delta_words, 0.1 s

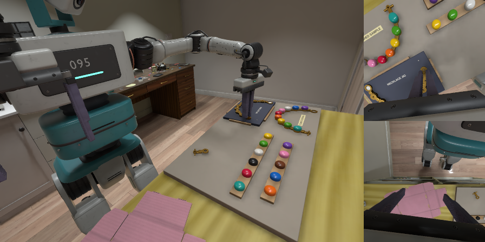R -260 168 250, 0 100 0, 72 0 69, 128. L 250 354 680, 0 100 0, -85 0 -52, 10. Base. Camera 1221, -5 47 88, 99 10 0

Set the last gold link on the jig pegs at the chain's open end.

L down 2 open 10 B500500500
